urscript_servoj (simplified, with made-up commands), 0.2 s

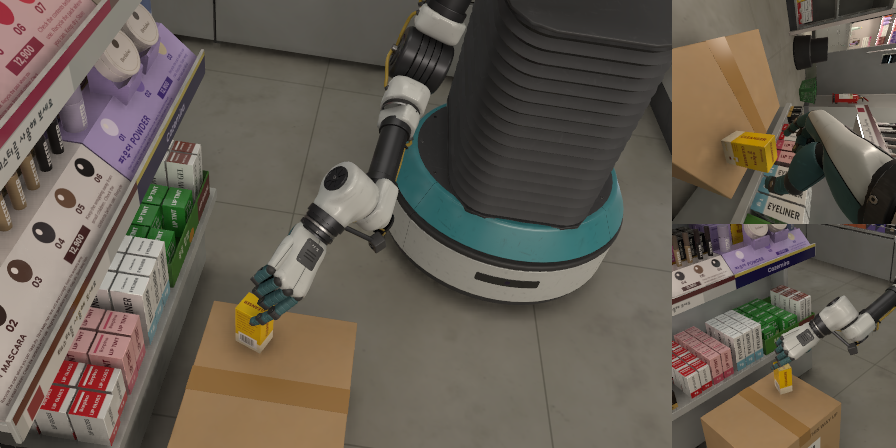R joints 35 17 62 -33 -31 10, 598 -484 332, 5 -66 -75, 100 5 2, 48, tips 16 4 124, 15 89 126, 6 44 74, -10 40 66, -22 39 60. Torso joints 33. Camera 1239 -376 1146, -72 -1 -70, -11 99 10
servoj([0.6097, 0.3028, 1.0845, -0.5738, -0.5372, 0.1774])
rq_move(128)
set_thumb([0.016, 0.004, 0.124])
set_index([0.015, 0.089, 0.126])
set_middle([0.006, 0.044, 0.074])
set_ring([-0.010, 0.040, 0.066])
set_little([-0.022, 0.039, 0.060])
set_torso([0.033])

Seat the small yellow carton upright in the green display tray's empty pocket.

servoj([0.5377, 0.3441, 1.1687, -0.4055, -0.4255, -0.0452])
set_thumb([0.015, 0.004, 0.124])
set_index([0.015, 0.090, 0.125])
set_little([-0.021, 0.039, 0.059])
